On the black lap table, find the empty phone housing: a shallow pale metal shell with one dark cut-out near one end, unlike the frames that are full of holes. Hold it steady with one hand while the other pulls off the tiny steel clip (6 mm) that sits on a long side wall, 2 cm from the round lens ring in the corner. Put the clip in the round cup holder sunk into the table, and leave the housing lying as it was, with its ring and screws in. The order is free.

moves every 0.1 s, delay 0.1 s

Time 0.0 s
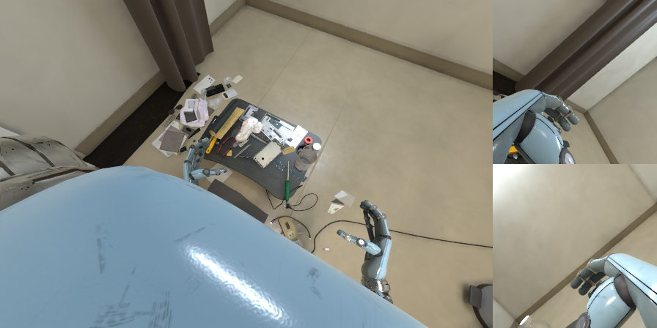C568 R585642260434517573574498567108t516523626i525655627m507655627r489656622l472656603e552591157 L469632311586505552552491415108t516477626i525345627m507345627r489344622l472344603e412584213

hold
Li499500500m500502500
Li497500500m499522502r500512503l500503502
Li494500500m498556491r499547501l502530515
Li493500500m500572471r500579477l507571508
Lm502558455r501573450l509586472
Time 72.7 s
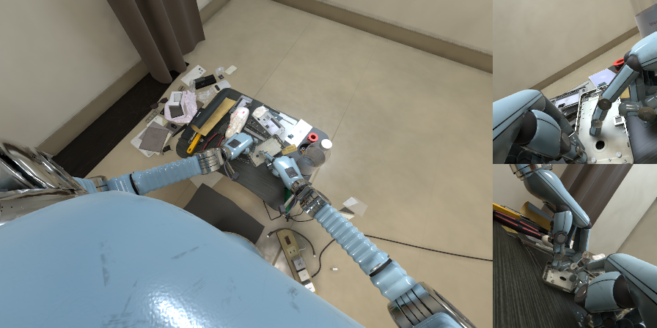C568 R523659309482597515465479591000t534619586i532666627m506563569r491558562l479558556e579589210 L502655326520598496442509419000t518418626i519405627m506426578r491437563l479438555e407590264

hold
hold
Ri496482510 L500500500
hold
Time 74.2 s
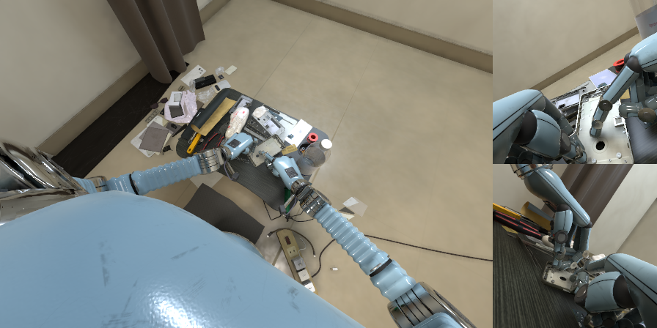C568 R523659309481597515464479591000t534619586i532667627m506563569r491558562l479558556e579589210 L502654325520598496442509419000t518418625i518406627m506426578r491437563l479439556e407590264

L500501500
Ri496482508 Lt499499499
L500499501t500499500i500501500m500501499
L500498501t500501500i500499500l500499500
L500498501t500504501i500496500m500500499l500499500
Ri496481509 Lt499505500i499492500m500502501r500500503l500500502
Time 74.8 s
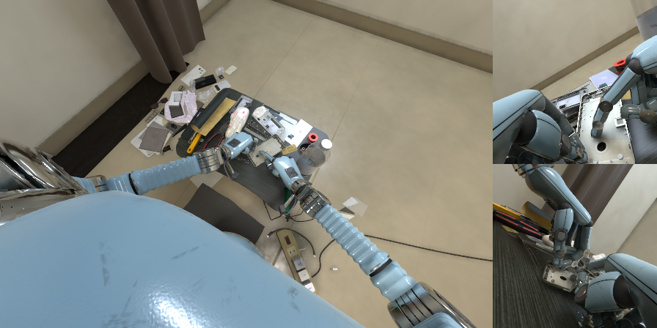C568 R523659308482597515464479591000t534619586i532667626m506563569r491558562l479558556e579589210 L502653326520598496442508419000t519418625i519405627m506427579r491437563l479439556e406589265

Lt498506501m500502500r500500505
R504515496 Li499504501m501504503r500500507l502501507
Ri496481510 Lt498503501i499504501
Li500504500l501500504
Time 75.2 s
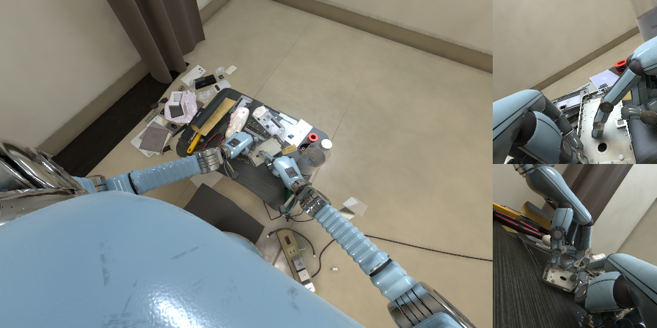C568 R523659309482597515464479591000t534619586i532667627m506563569r491558562l479558556e579589211 L502653326520598496442509419000t517424627i518401628m507430580r491437570l480440561e406589265

Lt499499500i501505500
Lt499493499
hold
Lt499498499i500501500
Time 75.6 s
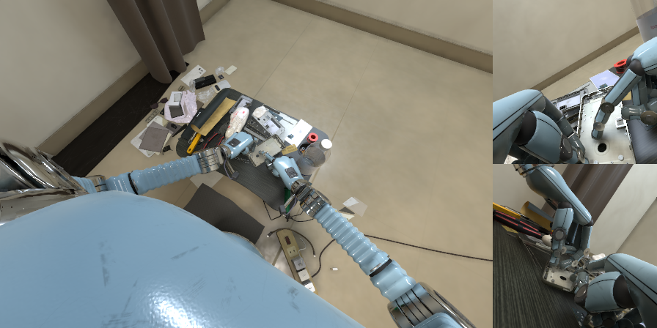C568 R523659308482597515464479591000t534619586i532667627m506563569r491558562l479558556e579589210 L502653326520598496442509419000t517425628i518406628m507428581r491437571l480439563e406589265

L500501500t499495499m500503500
Lt499495498i500502499l500500499
Lm500503498r499500498l500500498
hold
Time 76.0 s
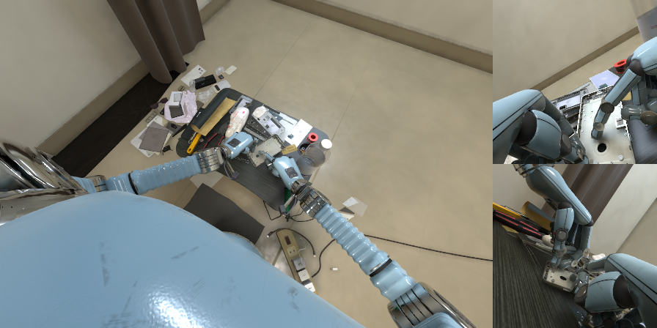C568 R523659308482597515464479591000t534619586i532667627m506563569r491558562l479558556e579589210 L502653326520598496442509419000t518423627i518407627m507428581r491437571l479439562e406589265

Ri496480510 Lt498496499r500500498l501500498
Lm499502497r500500498
Li501501500
Ri495480510 L501501501
L501502502
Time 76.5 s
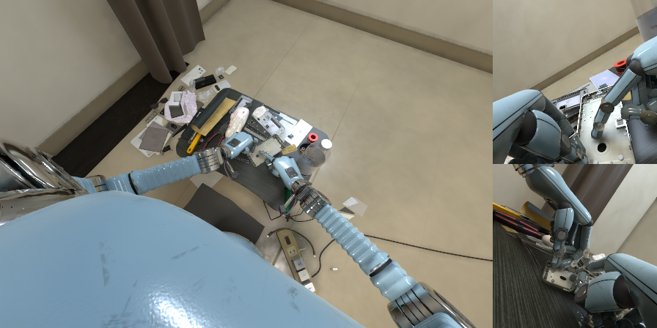C568 R523659309482597515464479591000t534619586i532667627m506563569r491558562l479558556e579589210 L502653326520598496442509419000t517421627i519407627m506429580r491437568l480439560e406589265

L501503501
L501503501
Ri496479510 L501503501m500502498
L500503500
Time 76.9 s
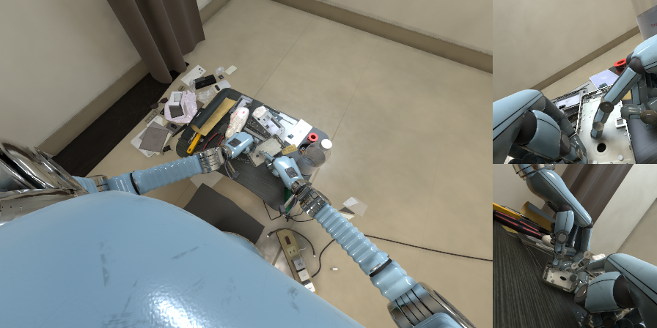C568 R523659309482597515464479591000t534619586i532667627m506563569r491558562l479558556e579589210 L503654326520598496442509419000t517421626i520408627m506429580r491437568l480439560e407590265

hold
L500503501i499500500m501502498
hold
L500502500
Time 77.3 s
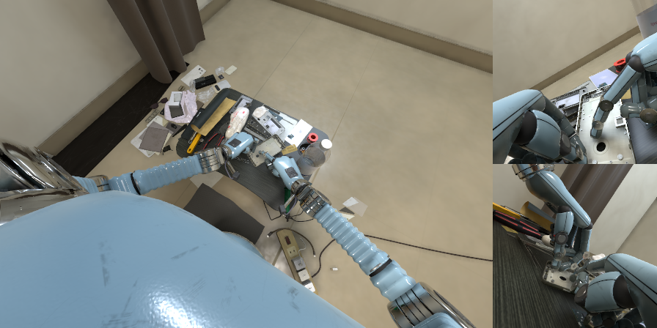C568 R523659309482597515465479591000t534619586i532667627m506563569r491558562l479558556e579589211 L503654326520598496442509419000t517421627i519408627m506429580r491437568l480439560e407590265

hold
Ri495480510
hold
hold
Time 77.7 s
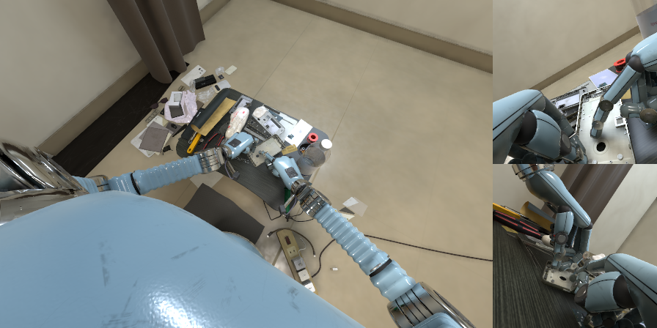C568 R523659309482597515465479591000t534619586i532667627m506563569r491558562l479558556e579589210 L503654326520598496442509419000t518421627i519407627m506429580r491437568l480439560e407590265

L500501500
hold
L500500500
L500499500
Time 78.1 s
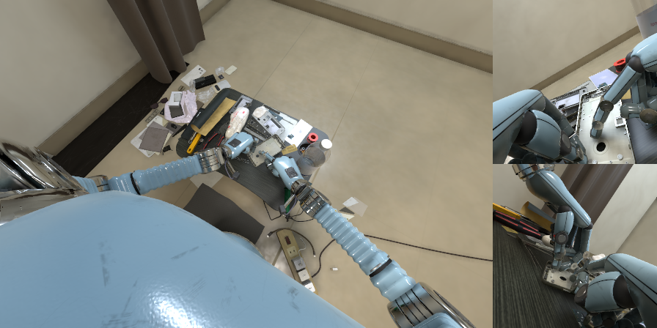C568 R523659309481597515464479591000t534619586i532667627m506563569r491558562l479558556e579589210 L503654326520598496442509419000t518421627i519407627m506429580r491437568l480439560e407590265

Ri496479510
hold
hold
hold
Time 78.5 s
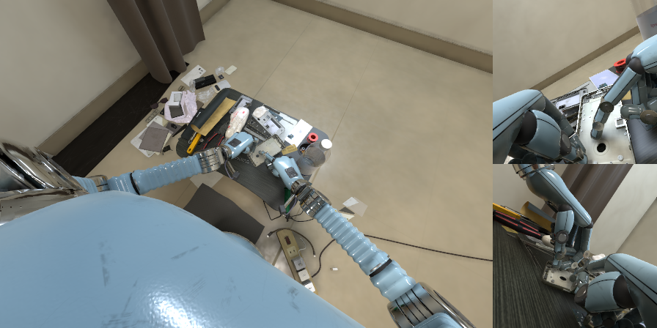C568 R523659309481597515464479591000t534619586i532667627m506563569r491558562l479558556e579589210 L502654326520598496442509419000t518421626i519407627m506429580r491437568l480439560e407590265

hold
hold
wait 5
L499499500i499500500
L499497500t499501500i499496500m501502499r500500501l501500501
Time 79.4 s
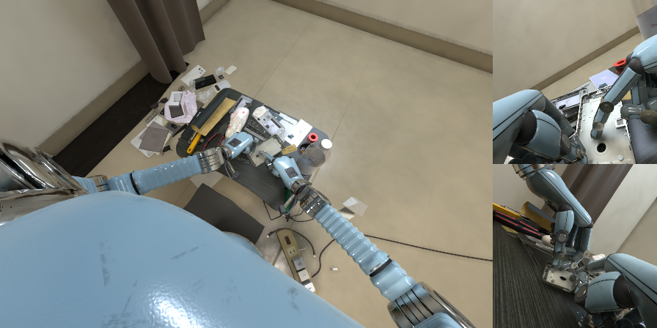C568 R523659309481597515464479591000t534619586i532667627m506563569r491558562l479558556e579589210 L503654326520598496442509419000t518421626i519407627m506429580r491437568l480439560e407590265

L499497499497502503500t499503499i498491500m501502501r500500503l500500502
L500498499494505505500t498505500i498490500e492485532
L500498499493507507500t497506500m500501501l500500502
L499499499492507507500t497503500l501500501
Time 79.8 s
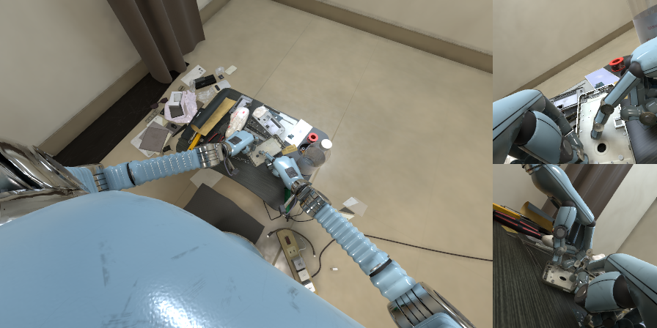C568 R523659309482597515465479591000t534619586i532667627m506563569r491558562l479558556e579589210 L502652325515598490438501422000t519423626i517398627m507431581r491437571l479439562e405587271

L499499499493506506500t498501500
L499499499495504505500
L500502500497502502500
L500505500
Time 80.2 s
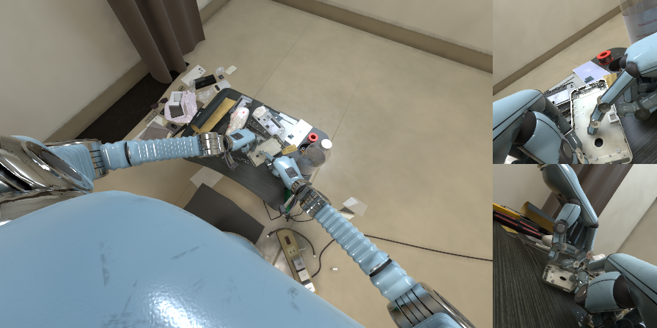C568 R523659309482597515465479591000t534619586i532667627m506563569r491558562l479558556e579589210 L501652324506598481433490427000t517426626i517396627m507431581r491437571l480439563e404580284

L501506500
L501504500
L500503499
Ri495480509 L498502498
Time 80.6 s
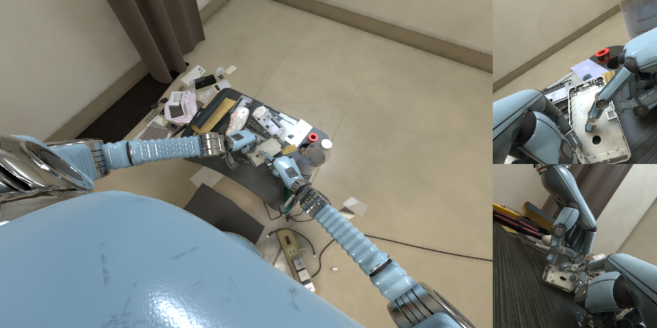C568 R523659309481597515465479591000t534619586i532667627m506563569r491558562l479558556e579589210 L501654324506598480433490427000t517426626i517396627m507431581r491437571l480439563e405580285

L498502499
L499502499i500501500
L499502499
Li500502500
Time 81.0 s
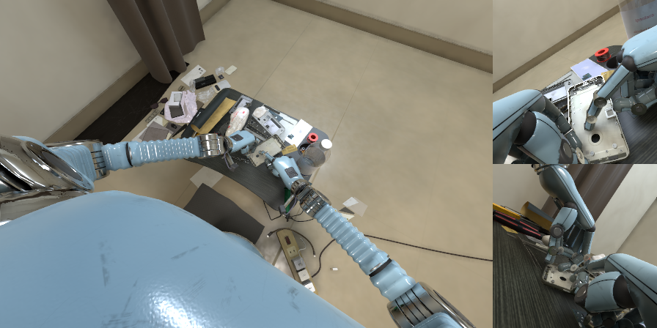C568 R523659309481597515464479591000t534619586i531666627m506563569r491558562l479558556e579589210 L501654324506598480433490427000t517426626i517395627m507431581r491437571l480439563e404580284

hold
hold
L499501499i500503500
Ri496481510
L499500499
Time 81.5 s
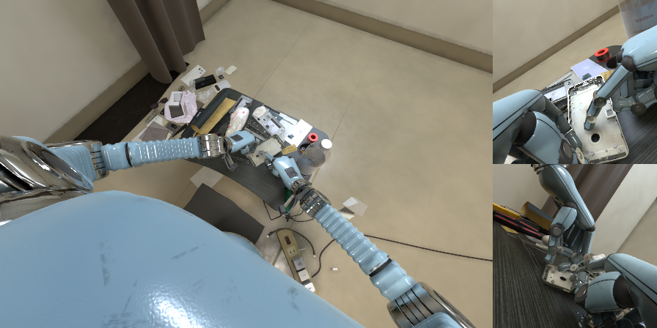C568 R522659309481597515464479591000t534619586i531666627m506563569r491558562l479558556e579589211 L501654324507598480433490427000t517426626i517395628m507431581r491437571l480439563e404580284

Li500504500
hold
hold
L499501499i500505499
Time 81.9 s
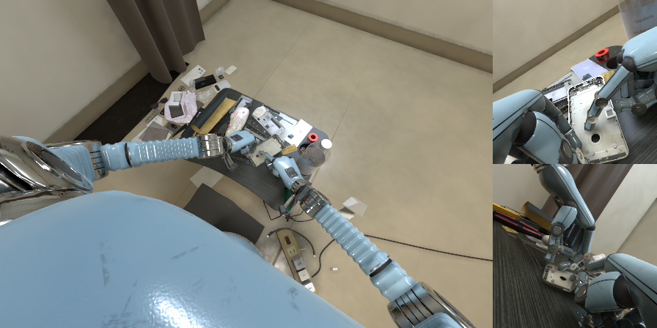C568 R523659308481597515464479591000t534619586i532667627m506563569r491558562l479558556e579589210 L501653324506598480433490427000t517426626i516395628m507431581r491437571l480439563e404580284

L499500499
hold
L499501499
L499501499i500505499
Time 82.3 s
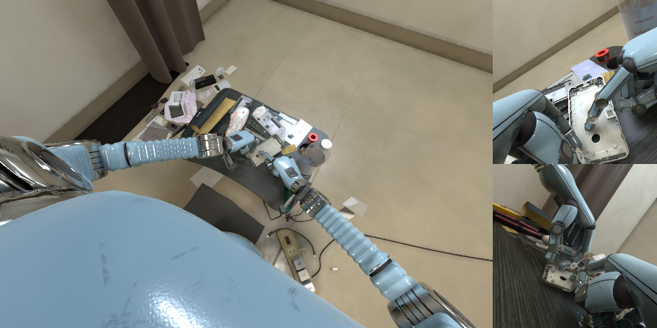C568 R523659309481597515464479591000t534619586i532667627m506563569r491558562l479558556e579589210 L501653323506598480433490427000t517426626i516396628m507431581r491437571l480439563e404580284

Ri496480509
hold
Li500506499
Ri496480509
hold
L499500499i501506499
hold
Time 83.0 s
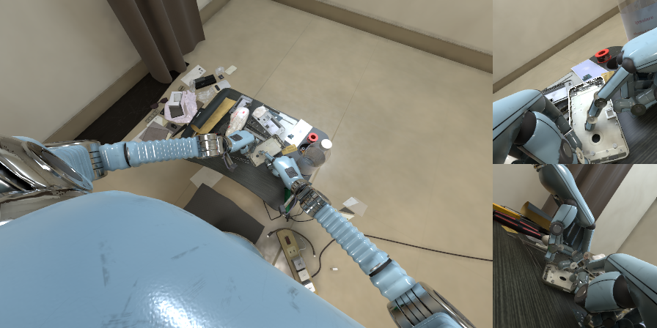C568 R523659309481597515464479591000t534619586i532666627m506563569r491558562l479558556e579589210 L500653323507598480433490427000t517426626i516396628m507431581r491437571l480439563e403580284

hold
Li501507498
hold
Ri495481510 L500501500
hold
R504515496 L500501500i500507499
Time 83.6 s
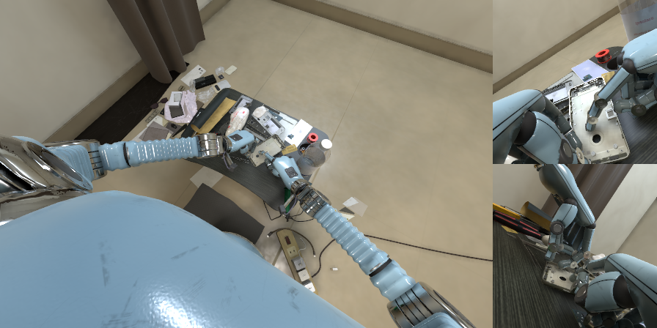C568 R523659309481597515465479591000t534619586i532666627m506563569r491558562l479558556e579589210 L500653324507598480433490427000t517426626i517396627m507431581r491437571l480439563e403580284

L501500500
L501500501i500504500
R503515497 L502500502i500498501
L502500502i500497501
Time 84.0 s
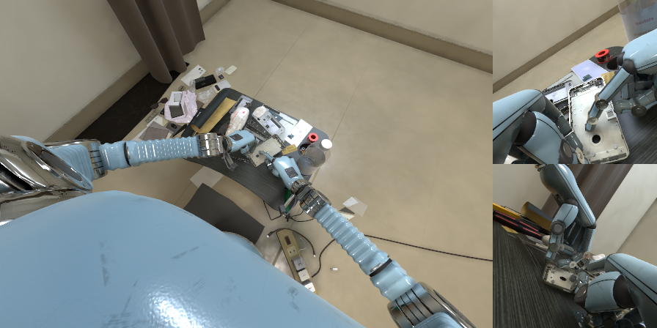C568 R523659309481597515464479591000t534619586i532667627m506563569r491558562l479558556e579589210 L501653324506598480433490427000t517426626i517400627m507431581r491437571l480439563e404580284

Ri496481509
Li500499500
L500501501
Li499500500
hold
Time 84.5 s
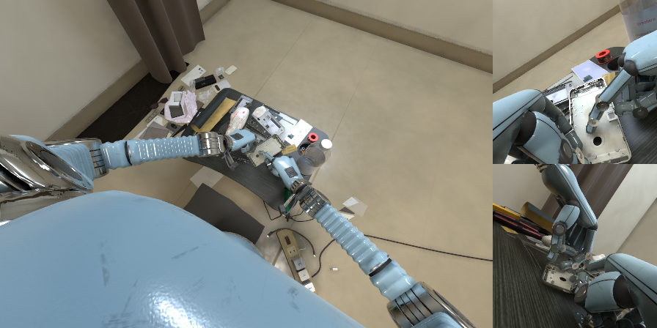C568 R522659309481597515464479591000t534619586i531666628m506563569r491558562l479558556e579589211 L501652324506598480433490427000t517426626i517397628m507431581r491437571l480439563e404580285

R504516496 L500499500
Ri497483508 L501497500501500499500
L502497502508497493500
L502497503516495486500
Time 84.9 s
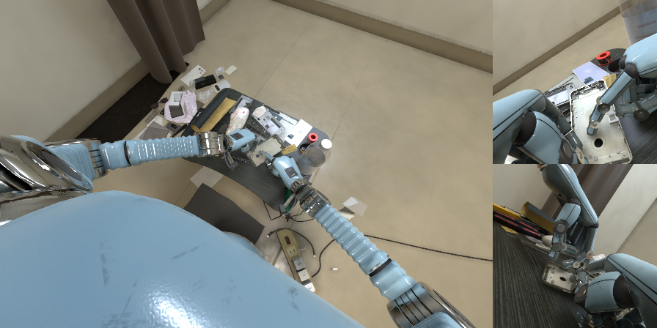C568 R522659309481597515464479591000t534619586i532666627m506563569r491558562l479558556e579589211 L502651325508598483433493426000t517426626i517396628m507431581r491437571l480439563e404580284

L500499502517495485500
L499501501514495488500
L499502501509497493500
L499502500
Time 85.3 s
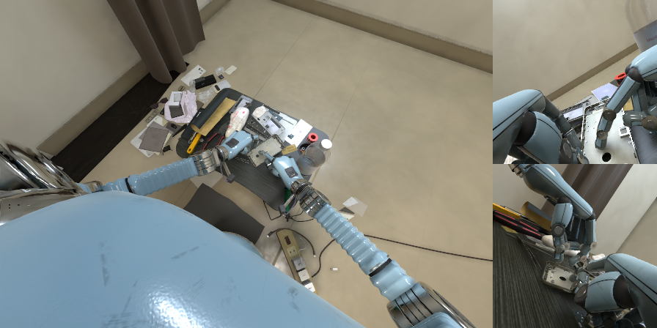C568 R523659309481597515465479591000t534619586i532666627m506563569r491558562l479558556e579589211 L503650326528596505439521423000t517426626i517396628m507431581r491437571l480439563e406590261

Ri496483509
hold
L500501500499499501500t499497500i501505500
L499502499495497504500t499495500
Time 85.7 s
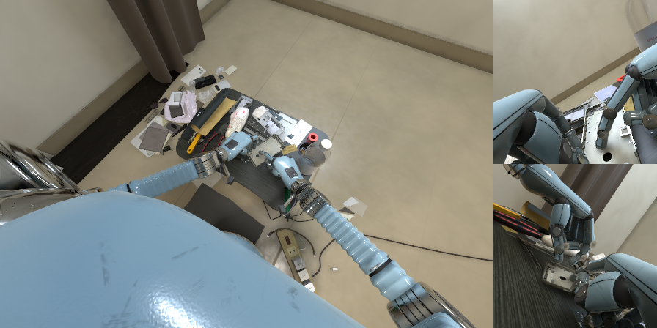C568 R523659309481597515465479591000t534619586i532667627m506563569r491558562l479558556e579589211 L503651327528596507440523423000t517426626i517397628m507431581r491437571l480439563e407591257

L499504499492495507500i500505500
L498505499491495509500t499498500i501505500e499496521
Ri495482509 L498505498490495509500t499498499i501505500m500502500
L498504498492496508500t499491497i501506500
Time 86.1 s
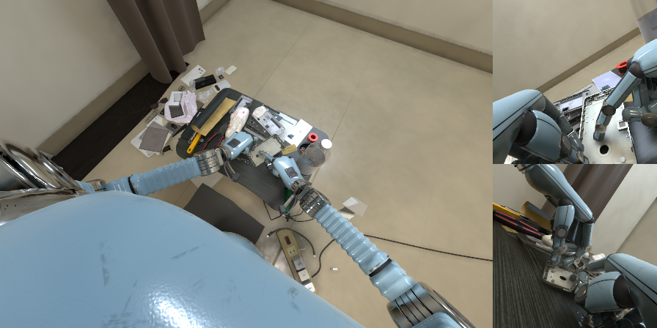C568 R523659309482597515465479591000t534619586i532667627m506563569r491558562l479558556e579589210 L501652326518598497444508418000t517425628i518402628m507429582r491437571l480439563e407590262

L499503499494497506500t499493498i500500499m500502499r500500499l500500499
Li500499499m500502498
L500501500499500501500i500499500r500500498l501500499
Ri496481509 Ll501500499
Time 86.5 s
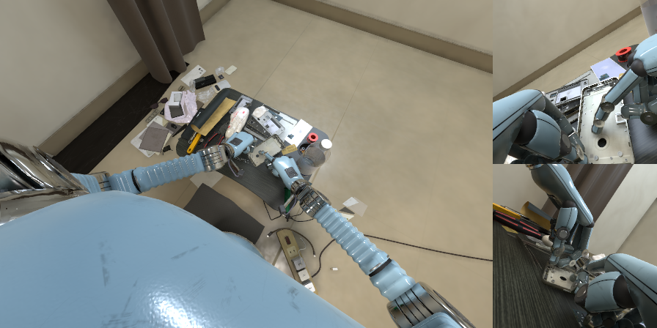C568 R522659309481597515464479591000t534619586i532667627m506563569r491558562l479558556e579589211 L501653325511599490447498415000t518421626i519404627m506429581r491437570l479439562e408590267

hold
Lm500503498
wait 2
Ri496482509 L501503500501500500500
L501504500501500499500
Ri496483509 L500504500501500499500
L500503500m499502498
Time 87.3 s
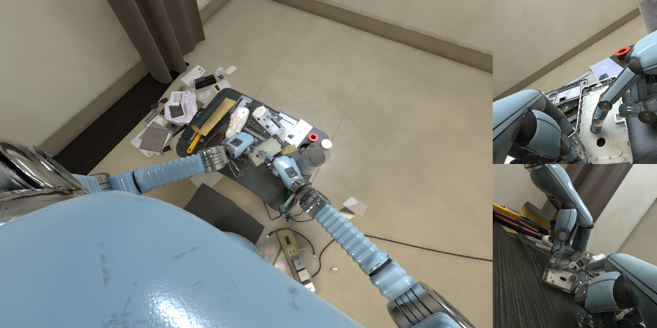C568 R522659309481597515464479591000t534619586i532666627m506563569r491558562l479558556e579589211 L501654325512599491447499415000t518420626i519404628m506429581r491437570l480439561e408590266

L500503500
Ri496482509
Li501500500
hold
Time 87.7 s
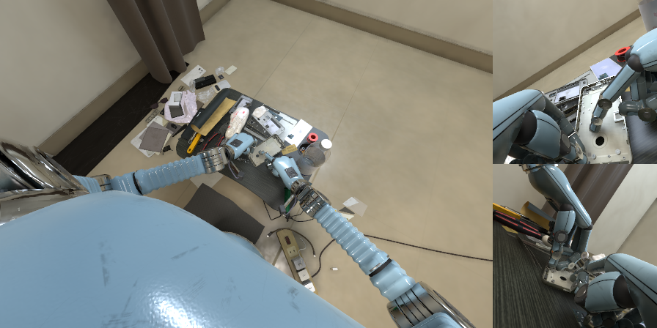C568 R523659309481597515464479591000t534619586i532667627m506563569r491558562l479558556e579589211 L501654325512599492447500415000t517420626i519404628m505429580r491437570l480439561e408591265

hold
hold
L500501500503499498500
L500501499506499496500m500502498r499500499l500500499
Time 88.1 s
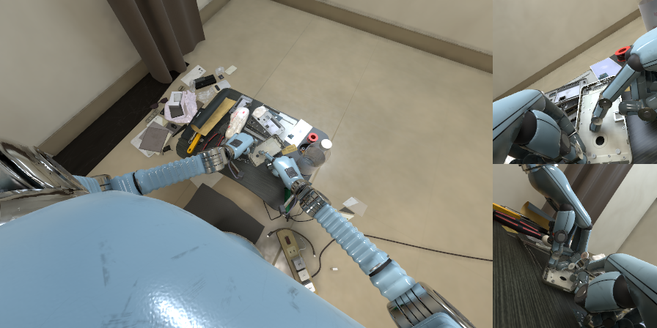C568 R523659309481597515464479591000t534619586i532667627m506563569r491558562l479558556e579589211 L501655325512599492447500415000t517420626i520404628m505430580r491437570l480439561e408591265

Ri496481509 L500501499507499495500
L499502499507500496500i499500500
L500503499504500498500m500502498r500500499
L500503500
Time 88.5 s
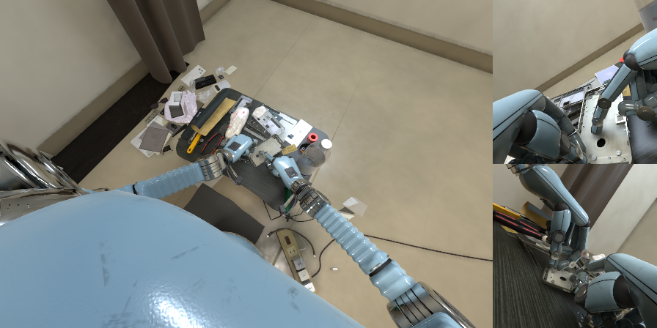C568 R522659309481597515464479591000t534619586i532666627m506563569r491558562l479558556e579589211 L501654325518598502448511416000t517420626i520404628m505430580r490437569l479439560e409593257

L500503500
hold
Ri497482508
Ri497483508 Lm499502498
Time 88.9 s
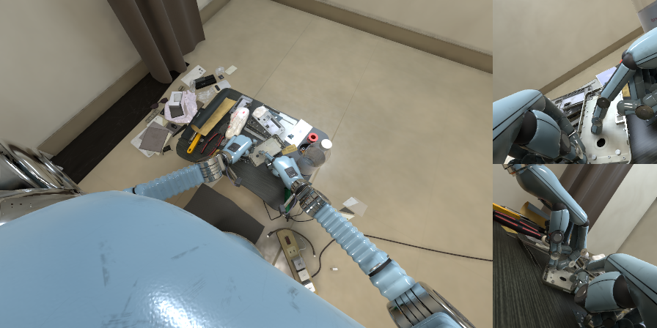C568 R523659309481597515465479591000t534619586i532666627m506563569r491558562l479558556e579590211 L501654325519598503448512416000t517420626i519404628m505430580r490437568l479439560e410593255

hold
Li501500500
hold
hold
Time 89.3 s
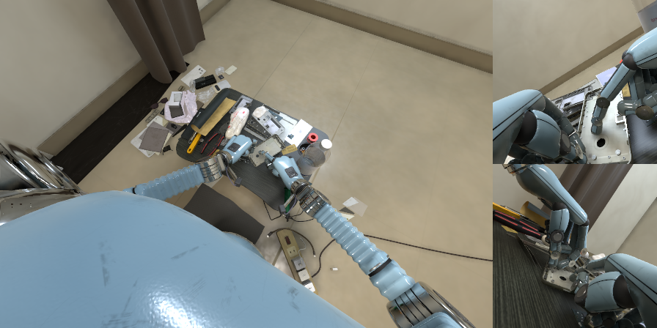C568 R523659309482597515465479591000t534619586i532667627m506563569r491558562l479558556e579590211 L501654325519598503448512416000t517420626i520404628m505430580r490437568l479439560e410593255

hold
Ri496483509
hold
hold
R503515497 L501502501i499500500
